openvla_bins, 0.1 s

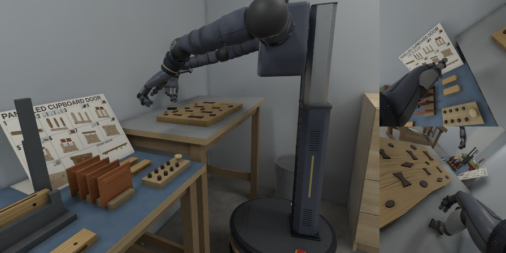R -91 -163 1443, 4 98 21, -21 22 -95, 29, tips 15 26 124, 23 70 125, 6 70 125, -10 40 66, -21 39 59. L -113 -73 876, 5 96 27, 95 3 -30, 0, tips 64 -96 80, 23 -81 105, 5 -84 111, -13 -78 106, -32 -69 91. Base. Camera 1133, -5 -96 -27

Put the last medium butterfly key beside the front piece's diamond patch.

124 129 132 129 130 128 89 128 128 128 128 128 128 128 128 128 128 128 128 128 128 128 128 128 128 128 128 128 0 128 128 128 128 128 128 128 128 128 128 128 128 128 128 128 128 128 128
